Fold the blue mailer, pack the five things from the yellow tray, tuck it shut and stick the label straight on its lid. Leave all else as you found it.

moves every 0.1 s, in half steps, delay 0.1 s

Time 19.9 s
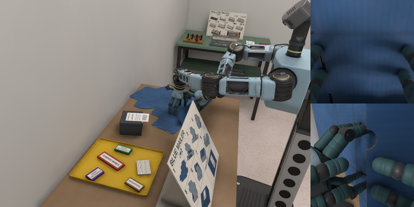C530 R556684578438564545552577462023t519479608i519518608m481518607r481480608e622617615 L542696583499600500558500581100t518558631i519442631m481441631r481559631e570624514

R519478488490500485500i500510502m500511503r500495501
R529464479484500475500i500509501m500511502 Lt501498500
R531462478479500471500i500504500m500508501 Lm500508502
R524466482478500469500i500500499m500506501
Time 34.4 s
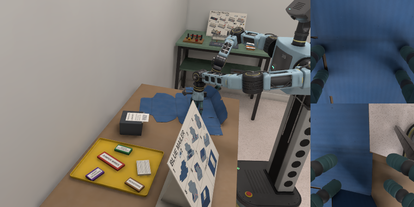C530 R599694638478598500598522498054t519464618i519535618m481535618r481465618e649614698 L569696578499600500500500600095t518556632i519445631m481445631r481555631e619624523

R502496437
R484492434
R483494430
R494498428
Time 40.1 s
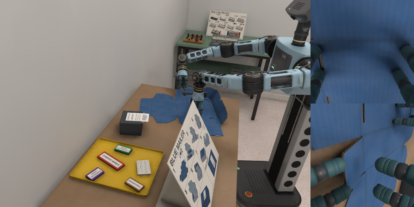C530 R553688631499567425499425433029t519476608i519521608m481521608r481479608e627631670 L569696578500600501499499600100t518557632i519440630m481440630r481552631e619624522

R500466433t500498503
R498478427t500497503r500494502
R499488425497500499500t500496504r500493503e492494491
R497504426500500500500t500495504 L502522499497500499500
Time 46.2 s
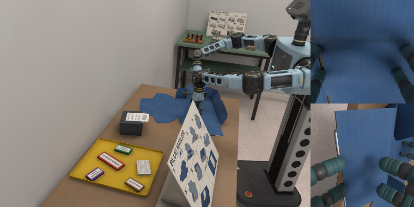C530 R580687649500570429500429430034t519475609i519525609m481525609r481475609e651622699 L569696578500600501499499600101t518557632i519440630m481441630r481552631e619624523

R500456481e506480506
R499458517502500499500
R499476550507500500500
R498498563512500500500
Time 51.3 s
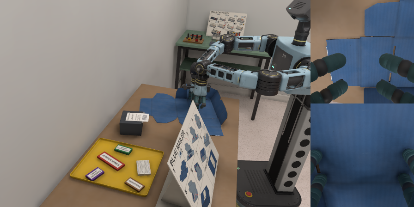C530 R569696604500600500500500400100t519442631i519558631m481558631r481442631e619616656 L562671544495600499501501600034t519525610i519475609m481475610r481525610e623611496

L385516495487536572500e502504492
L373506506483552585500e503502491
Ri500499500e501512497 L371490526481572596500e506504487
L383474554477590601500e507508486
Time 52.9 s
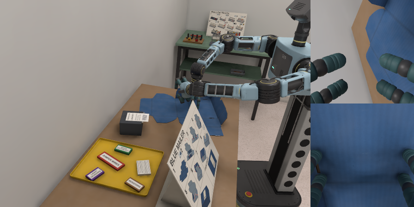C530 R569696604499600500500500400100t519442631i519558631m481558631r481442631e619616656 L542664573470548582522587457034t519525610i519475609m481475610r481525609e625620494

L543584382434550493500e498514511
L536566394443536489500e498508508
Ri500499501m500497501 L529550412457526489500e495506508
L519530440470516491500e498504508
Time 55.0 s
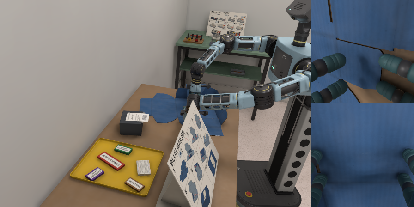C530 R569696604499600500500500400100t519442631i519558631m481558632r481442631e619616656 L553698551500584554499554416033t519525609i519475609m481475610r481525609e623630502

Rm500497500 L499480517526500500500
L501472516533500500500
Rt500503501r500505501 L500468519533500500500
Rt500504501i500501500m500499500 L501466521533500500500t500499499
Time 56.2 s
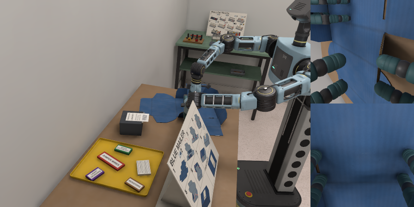C530 R569696604499600500499500400100t519442631i519558631m481558631r481442631e619616656 L553682560500565576499576435030t518521607i519475609m481475610r481522607e625630499

L502512573497500499500t500506504r500506504
L501528568490500499500t500508505r500507504
Rm500499500 L499540562477500498500t500509505r500509505
L497538559469500501500t500506503r500504502
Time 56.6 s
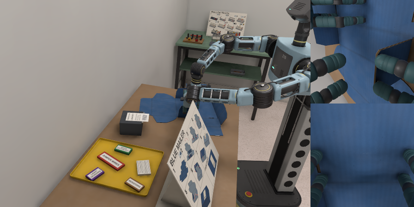C530 R569696604499600500499500400100t519443631i519559631m481558631r481443631e619616656 L553680569500566575499575434029t518520608i519475609m481475610r481521608e623630504

L499536553462500500500t500503501r500500499
Rr500503501 L500540548462500500500t500502500r500498498
Ri500499501r500502502 L499546543462498500500t500501499
L499546536469498501500t500500498
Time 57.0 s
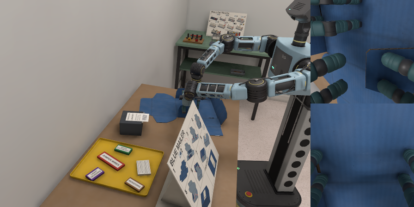C530 R569696604500600500499500400100t519443631i519559631m481558631r481443631e619616656 L553688579501579561499561421037t518528612i519475609m481475610r481526610e620628514

Rm500499501 L498542527t501500498
Rr500502501 L499532517
Rt499502501 Lt501501499
L498490494498500501500
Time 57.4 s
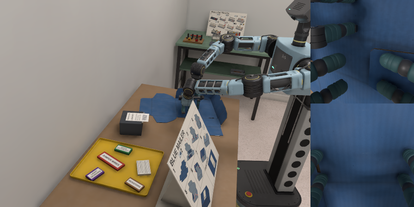C530 R569696604499600500499500400099t519443631i519558631m481558631r481443632e619616656 L553695584501586550500550414034t519526610i519475609m481475610r481525610e620628524

L498450475t500501500
L498420452
Rr500501500 L499406432
Rt499501500i500499500 L500412412t499501500
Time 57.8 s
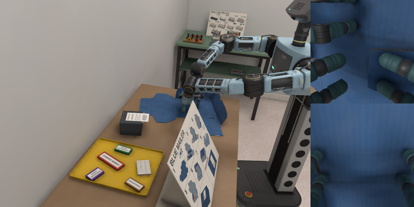C530 R569696604499600500499500400099t519443631i519558631m481558631r481443632e619616656 L553691582500587550500550413034t519525609i519475609m481475610r481525610e619625519

L499426398t499500500
L500448407
L501470438
hold
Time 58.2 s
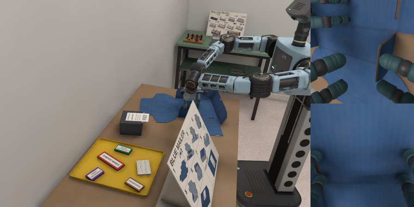C530 R569696604499600500499500400099t519442631i519558631m481558631r481442631e619616656 L553677566499587550500550413034t518525610i519475609m481475610r481525610e620618505

hold
hold
Rt499501501
hold
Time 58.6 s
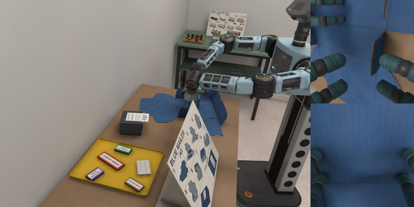C530 R569696604499600500499500400099t519442631i519558631m481558631r481442631e619616656 L553675563500587550500550413034t518525610i519475609m481475610r481525610e621618502

Ri500500501
L512502497496512505500t500510508i500490508m500490508r500510508
L536502489487532513500
Rm500501500 L560502483480552520500i500491507
L576504477475562523500
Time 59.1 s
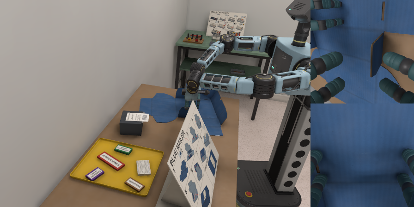C530 R569696604500600500499500400099t518442631i519558631m481558631r481442631e619616656 L555675562501588548493548412047t519532616i519469615m481469615r481531615e622617500

L582506476473568524500
L584504475473570524500
L585506474473570524500
Rt500501500i500501500 L584504475473570524500e523468459
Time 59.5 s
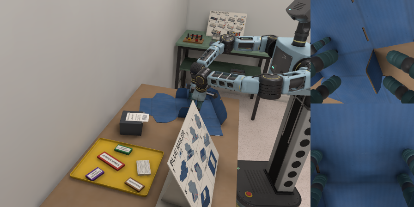C530 R569696604500600500499500400099t518442631i519558631m481558631r481442631e619616656 L568676558502594535457532416054t518535618i519465618m481465618r481535617e625613492

L586506475473570524500
L585504477473572524500
L586504475473572524500
L585504477471570526500
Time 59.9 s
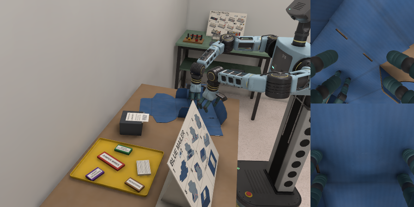C530 R569696604500600500499500400099t518442631i519558631m481558631r481442631e619616656 L581677554498598520425512435054t518535618i519465618m481465618r481535618e629609485

Rt500500501 L586506475471570526500
L586506475471570526500
Rm500501499r500501500 L579514475472568523500
L567526478475562521500
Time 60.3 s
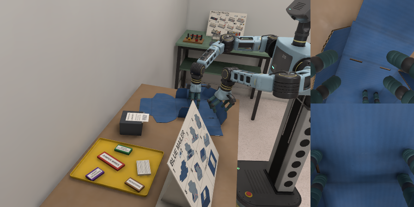C530 R569696604500600500499500400099t519442631i519558631m481558631r481442631e619616656 L595677549488599507406491468054t518535618i519465618m481465618r481535618e634606479

L541546483479550516500
Ri500501500 L511566491
Rm500501500 L483580496e481526519
L469588501
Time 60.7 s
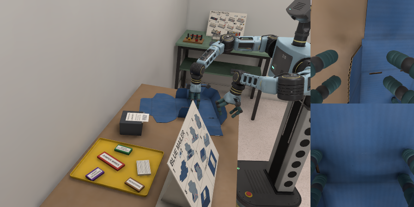C530 R569696604500600500499500400099t519442632i519558631m481558631r481442631e619616655 L603682546480598501402480497054t518535618i519465618m481465618r481535618e636607477

Rt499500500 L455570500
Ri500502500 L440534498
L427498504501500502500
Rm500501501r500501501 L420478516
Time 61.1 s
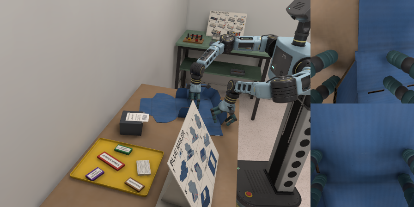C530 R569696604500600500499500400100t519442631i519558631m481558631r481442631e619616655 L598694546480598500402480501054t518535618i519465618m481465618r481535618e633611480

L425472534
L434474552
R504524502500498500500t500500499 L452480569
L470488583e463496569
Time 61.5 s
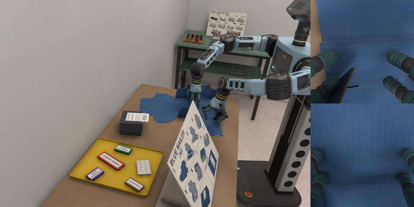C530 R569696604500600500499500400100t518442631i519558631m481559631r481442631e619616656 L585691550479598500402479501054t518535618i519465618m481464618r481535618e628611486

L491496553
Rm500500499 L506502494
L524510437
Rt500501501 L541516405
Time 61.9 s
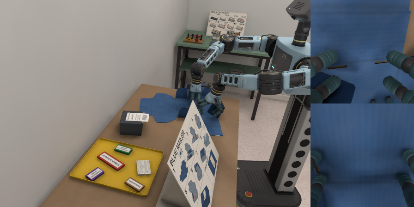C530 R569696604499600500499500400100t518442630i519558631m481559631r481442631e619616656 L582690558479598500402479501054t518535618i519465618m481465618r481535618e625610493

Ri500502500 L564522414
Rm500500501r500502501 L588524444
L597524485e528504463
L588520522e502504499
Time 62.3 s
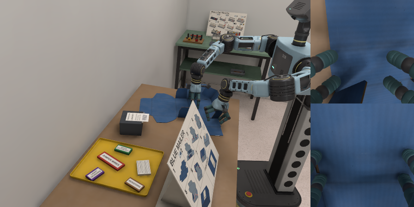C530 R569696604500600500499500400100t518442631i519558631m481558631r481441631e619616656 L590692545478598501402478501054t518535618i519465618m481465618r481535618e632611481

L556512547
Ri500503500 L517500560
L492494565
Rt501501501 L484494567
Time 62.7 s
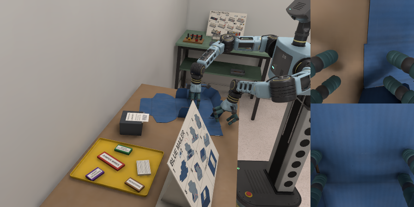C530 R569696604500600500499500400100t518442631i519558631m481559631r481442631e619616656 L601694550478598500402478501054t518535618i519465618m481465618r481535618e631611482

Rm500499500 L490498570
L502502573
Ri500503499r500503500 L515506569
R504526502 L527510561
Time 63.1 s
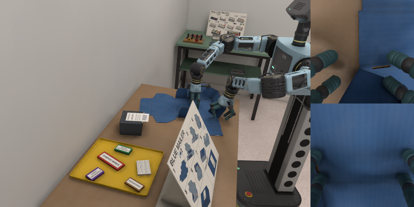C530 R569696604500600500500500400100t519442631i519558631m481558631r481441631e619616656 L599694560479598500402479501054t518535618i519465618m481465618r481535618e626612491

Rt500501500m500499500 L535512551
L537514538
L531512525
R504524502 Lr500501500
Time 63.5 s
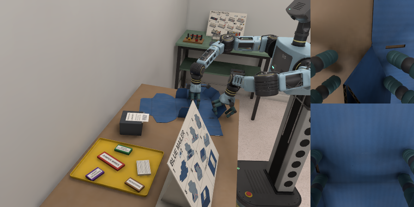C530 R569696604500600500500500400100t519442631i519558631m481559631r481442631e619616656 L604695569479598500402479501054t518535618i519465618m481465618r481535618e622614498

Rr500502501 L497494492e502492496
L470474465e510476467
Rm500498501e500514500 L465450442e524462444
L482428431e535454428
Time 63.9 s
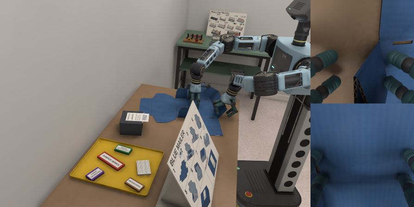C530 R569696604500600500500500400100t519442631i519558631m481559631r481442631e619616655 L605695569479598500402479501054t518535618i519465618m481465618r481536618e622614498

Rt499501501 L508412431
Ri500503500r500501501 L528402437r500499500
Rm500497501 L532416451r500499500
L524444470
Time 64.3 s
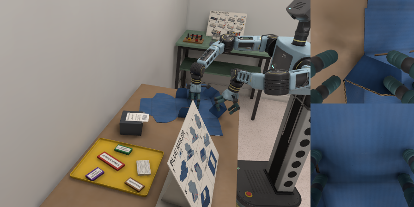C530 R569696604500600500500500400101t519442631i519559631m481559631r481442631e619616655 L604682558478598501402478501054t518535618i519465618m481465618r481535618e629606486

Ri500501501
Ri500501500
hold
Ri500501500
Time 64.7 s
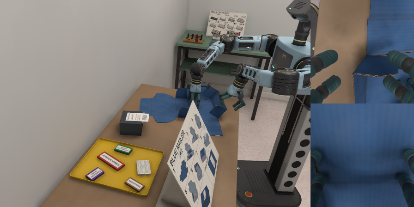C530 R569696604500600500500500400101t519441631i519559631m481558631r481442631e619616655 L607675554478598501402478501054t518535618i519465618m481465618r481535618e632603481

Rt499500500i500503500m500499501r500500501 Lt500502501i500498501m500498501r500502501
R502514503t499498500i500504500m500501501r500498501 L476494496508500497500t500509511i500490513m500490513r500510513
R502496503i500505500m500502501 L442482492521502491500t500526513i500474513m500474513r500526513
R511488495t500498500r500497500 L412472485534504486500t500527510i500473510m500473510r500528510
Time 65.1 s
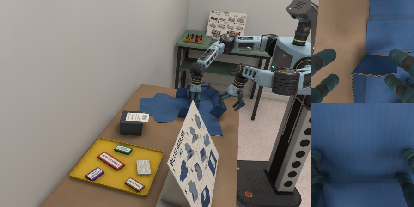C530 R569696604500600500500500400102t518441631i519559631m481558631r481442632e619616655 L607675554479598501402479501060t518538621i519462621m481462621r481538621e633603481

R526488481t500498500m500503500 L397464483541504483500
R535494470r500497499 L393460481544504484500t500508500i500490500m500490500r500510500
R537504469t501500500i500498500r500499499 L393460481545504485500i500496500m500496500
R530516476m500500499 L390460480545504485500
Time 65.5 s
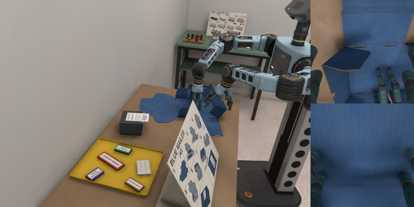C530 R571695602500600500500500400109t518438631i519564631m481561632r481439632e619614656 L592670552489597520401489500112t518565631i519436631m481436631r481565631e637606476

R517526486 L388462481545504485500
R508524495i500499500 L392476498546500487500
R506522498t500501500 L401498523546492487500
Rm500501500r500502501 L412520547545486488500
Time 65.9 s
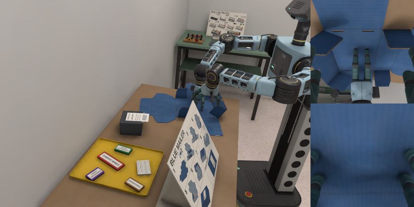C530 R574696599499600499500499400108t519437631i519561631m481560631r481437631e619615656 L573664551499589546400499500112t518566631i519434631m481434631r481566631e635610478

L419536566543480489500
Rt500503501m500502500 L425546576541478490500
Rr500503501 L429548581541476490500
L438554573537478491500
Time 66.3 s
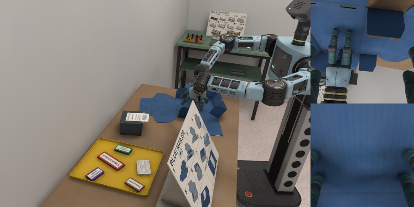C530 R574696599499600499499499400108t519437630i519561631m481560631r481437631e619615655 L559668561499575566401507491112t518566631i519434631m481434631r481566631e628618488

Rr500504501 L452560559528482492500
Rt500504501m500503500 L472568537518488495500
L487570520
Rt500504502r500504501 L498572508
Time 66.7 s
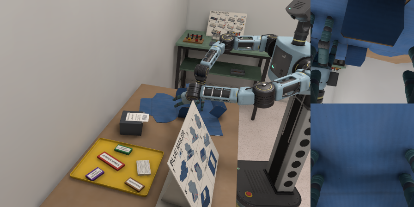C530 R574696599499600499499499400108t519438630i519561631m481560631r481438631e619615655 L552676569497565576402513485112t518566631i519434631m481434631r481566631e624627499

L502572503
Rt500504502i500499500r500504501 L508558502
L516536502
Rt500505501 L523508499504500500500
